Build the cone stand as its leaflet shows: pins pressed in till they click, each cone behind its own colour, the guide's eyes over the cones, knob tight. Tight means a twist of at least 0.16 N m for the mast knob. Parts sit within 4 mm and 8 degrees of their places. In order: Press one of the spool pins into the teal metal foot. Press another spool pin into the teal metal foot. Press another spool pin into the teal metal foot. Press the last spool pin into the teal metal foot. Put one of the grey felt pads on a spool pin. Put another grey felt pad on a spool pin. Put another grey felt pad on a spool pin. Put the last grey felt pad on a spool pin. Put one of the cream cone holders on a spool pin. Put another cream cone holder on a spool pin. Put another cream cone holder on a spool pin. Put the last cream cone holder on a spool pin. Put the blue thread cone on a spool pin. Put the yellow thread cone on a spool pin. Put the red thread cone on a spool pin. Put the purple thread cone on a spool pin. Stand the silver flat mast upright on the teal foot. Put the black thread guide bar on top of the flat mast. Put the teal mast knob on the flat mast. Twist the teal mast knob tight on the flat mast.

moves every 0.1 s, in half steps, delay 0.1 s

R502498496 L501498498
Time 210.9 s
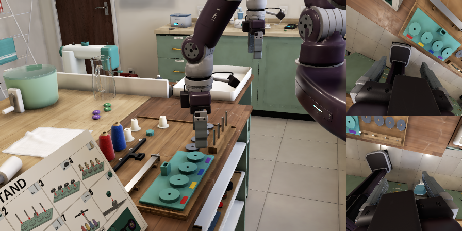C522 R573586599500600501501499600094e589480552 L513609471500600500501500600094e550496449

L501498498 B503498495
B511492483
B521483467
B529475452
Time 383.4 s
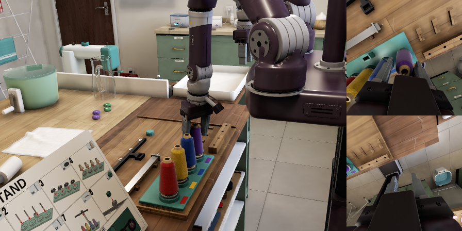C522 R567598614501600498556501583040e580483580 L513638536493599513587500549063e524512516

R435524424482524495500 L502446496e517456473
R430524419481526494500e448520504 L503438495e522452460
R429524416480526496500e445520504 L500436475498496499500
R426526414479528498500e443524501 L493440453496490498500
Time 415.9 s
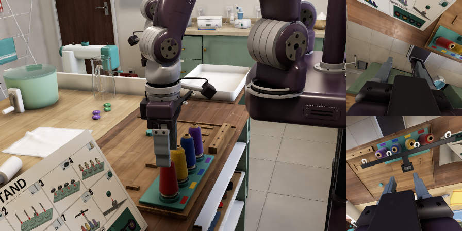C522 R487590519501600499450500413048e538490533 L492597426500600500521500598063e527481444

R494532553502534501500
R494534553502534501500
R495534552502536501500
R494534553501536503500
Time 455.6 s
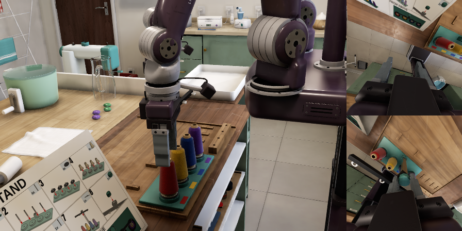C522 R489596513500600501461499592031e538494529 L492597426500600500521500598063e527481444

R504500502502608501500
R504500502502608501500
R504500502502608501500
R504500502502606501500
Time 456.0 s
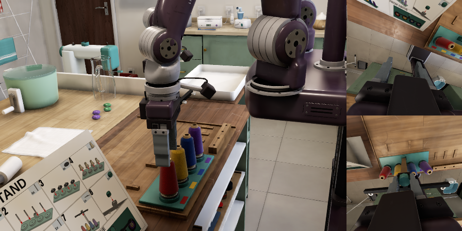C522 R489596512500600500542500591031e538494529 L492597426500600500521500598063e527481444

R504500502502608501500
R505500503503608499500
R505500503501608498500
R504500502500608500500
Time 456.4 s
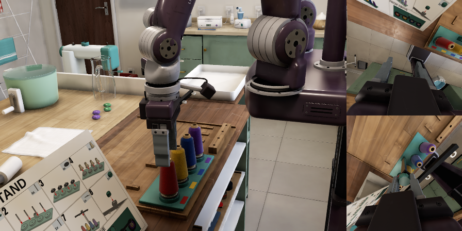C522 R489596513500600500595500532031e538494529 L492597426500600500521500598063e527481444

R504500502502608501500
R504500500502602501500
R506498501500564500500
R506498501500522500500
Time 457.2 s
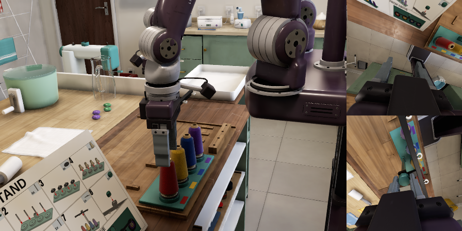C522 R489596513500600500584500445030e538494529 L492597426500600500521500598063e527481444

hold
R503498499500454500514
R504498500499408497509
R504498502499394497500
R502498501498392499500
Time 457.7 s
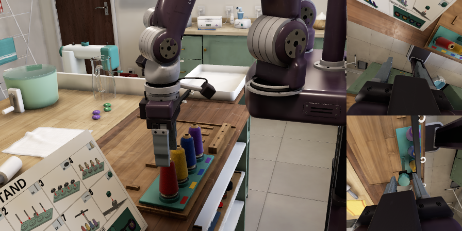C522 R489596513500600500597500477042e538494529 L492597426500600500521500598063e527481444

R502498501498394499500
R504498502500392500500
R504498502500392500500
R504498502498394499500
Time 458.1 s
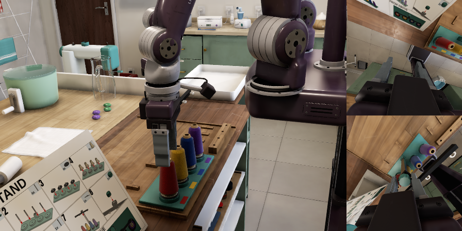C522 R489596513500600501583499556039e538494529 L492597426500600500521500598063e527481444

R502498501498394499500
R502498501498394499500
R504498502500392500500
R504498502500392500500
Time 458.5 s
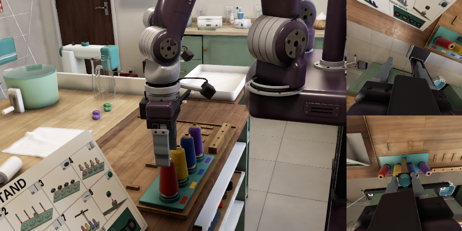C522 R489596513500600500516500599039e538494529 L492597426500600500521500598063e527481444

R504498502498392499500
R502498501498400499500
R502498501500440500500
R504498502502480501500
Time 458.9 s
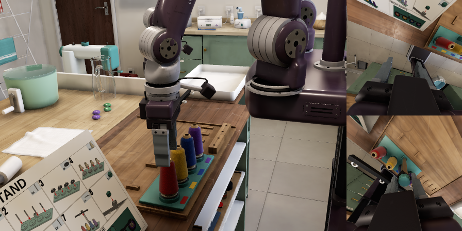C522 R489596513500600500439500579039e538494530 L492597426500600500521500598063e527481444

hold
hold
R504498500500546500495
R502498501500592500500
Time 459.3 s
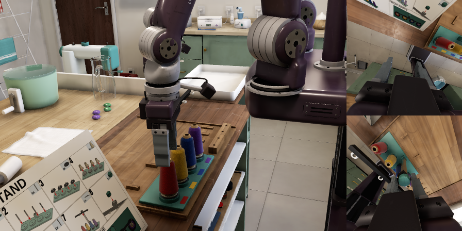C522 R489596513500600501432499574039e538494529 L492597426500600500521500598063e527481444

R502498501500606500500
R504500502501608503495
R504500502501608503500
R504500500500610500495
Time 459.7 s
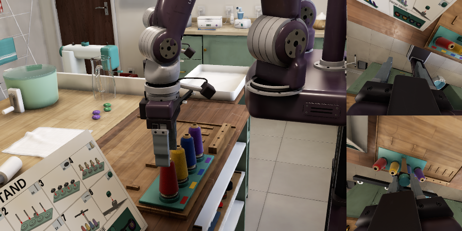C522 R488596513500600501501499600032e538494529 L492597426500600500521500598063e527481444

R504500502500608500500
R504500502502608501500
R504500502502608501500
R504500502502608501504
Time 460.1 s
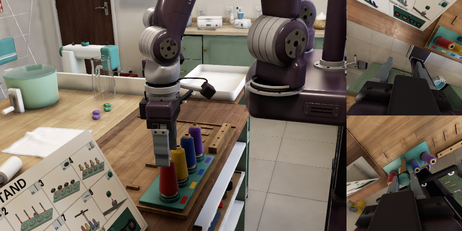C522 R489596513500600500575499567031e538494529 L492597426500600500521500598063e527481444

R504498502502610501500
R504498502500610500504
R504500502500610500500
R504500500502602501500
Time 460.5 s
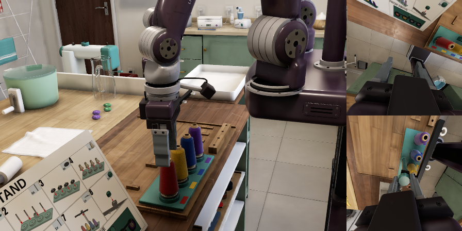C522 R488596513500600500600500491031e538494530 L492597426500600500521500598063e527481444

R506500501502564501500
hold
R504498500498504499504
hold
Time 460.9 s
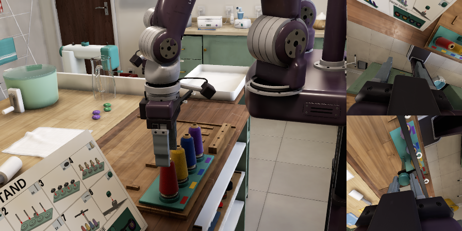C522 R489596513499600500583501445030e538494529 L492597426500600500521500598063e527481444

hold
hold
hold
R504498500500546500500
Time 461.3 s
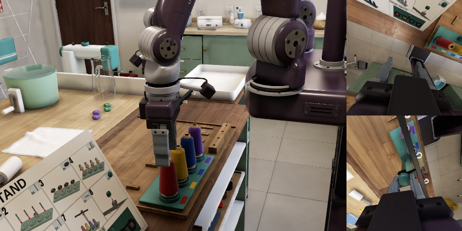C522 R489596513500600500583500445030e538494529 L492597426500600500521500598063e527481444

R504498502500584500500
R504498502500564500500
R504498500501526498504
hold
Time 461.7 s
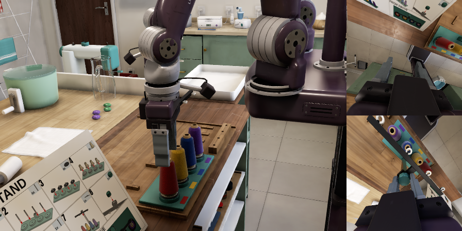C522 R488596513500600500555500416031e538494529 L492597426500600500521500598063e527481444

hold
hold
hold
R504498502497500501514
R504498502497500501513
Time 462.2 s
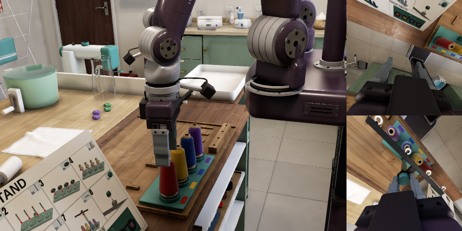C522 R488596513500600501554500416031e538494529 L492597426500600500521500598063e527481444

R504498502500502500500
hold
R503498499500482500500
R502498501500448500500
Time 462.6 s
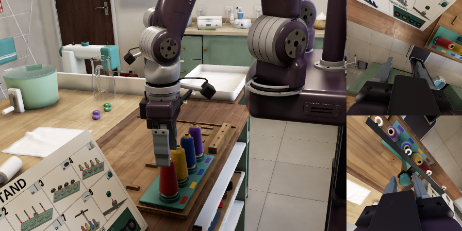C522 R489596513500600500554500416044e538494529 L492597426500600500521500598063e527481444

R504498502500426500500
R504496502498420499500
R498496504498440499500
R492498507500472500500
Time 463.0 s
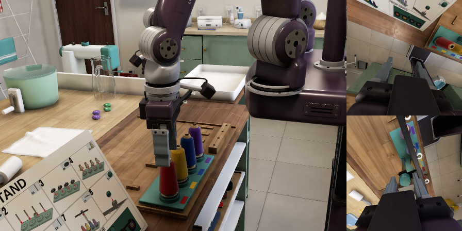C522 R489596513500600500587500451044e538494529 L492597426500600500521500598063e527481444

R486500508
R486500508
R490498506
R495498504
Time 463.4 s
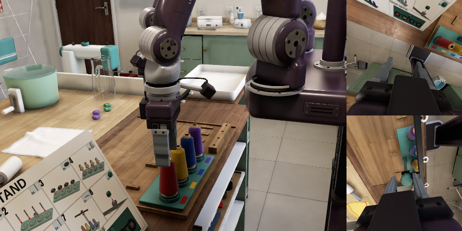C522 R486596514500600500593500462044e536495530 L492597426500600500521500598063e527481444

R499498502499500502500
R504498500
R505498498
R507498499
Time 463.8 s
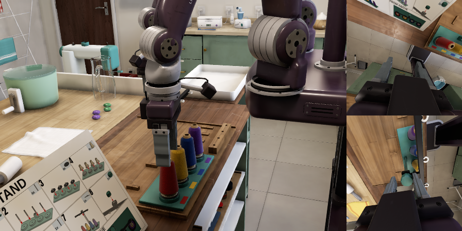C522 R485596514500600500593500463044e536496530 L492597426500600500521500598063e527481444

R508498498
R510498499
R510490499
R507476499
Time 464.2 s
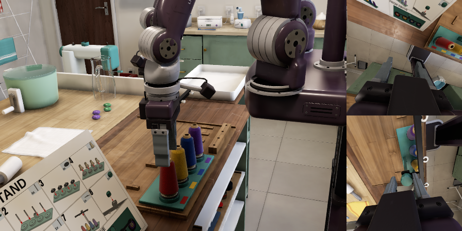C522 R486596514500600500593500462044e537495530 L492597426500600500521500598063e527481444

R507468499
R507468499
R504474500
R504482500
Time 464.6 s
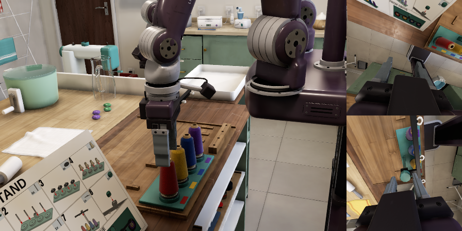C522 R488590513500600500593500462044e540491530 L492597426500600500521500598063e527481444

R504488502
hold
hold
hold
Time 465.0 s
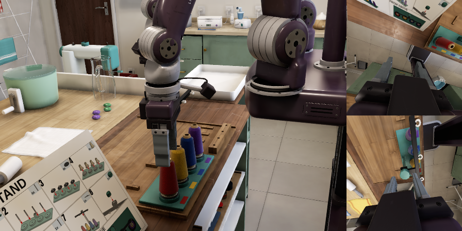C522 R488588513500600500593500462044e540490531 L492597426500600500521500598063e527481444

R515500515500496500526
R530502532500490500500
R545502552500486500500
R555502566500484500500
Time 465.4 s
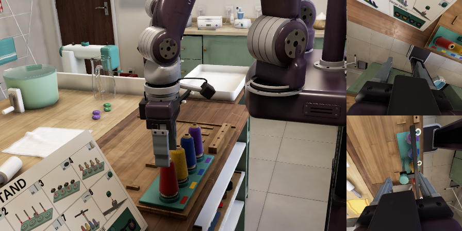C522 R492589518500600500595500467070e542489532 L492597426500600500521500598063e527481444

R564502575500482500500
R567504582501478498500
R569504583501478498500
R569504583501478498500
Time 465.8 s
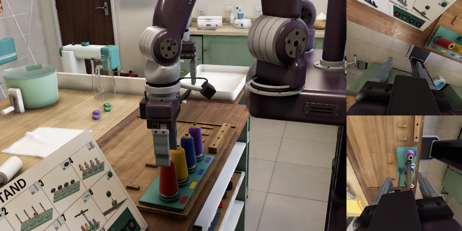C522 R505590535500600500598500482070e550483541 L492597426500600500521500598063e527481444

R571504584501478498500
R571504584501478498500
R571504584501478498500e532484538
R571506584501478498500e530488537
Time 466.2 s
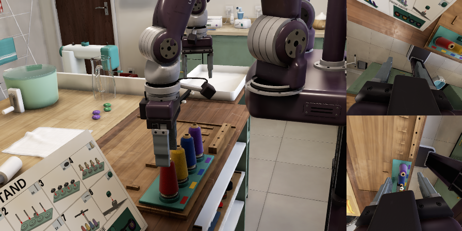C522 R519591553500600499600500499070e559478549 L492597426500600500521500598063e527481444

R568506585501478498500e530492532
R568504585503478499500e530496532
R571504584503478499500e528496531
R571506584503478499500e525498534
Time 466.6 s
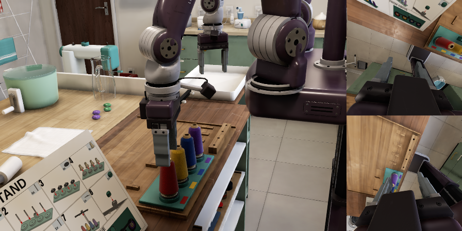C522 R534592572499600499599501516070e566476557 L492596426500600500521500598063e526481444

R570506586501478498500
R570506586501478498500
R569506583504478497500
R569506583504478497500
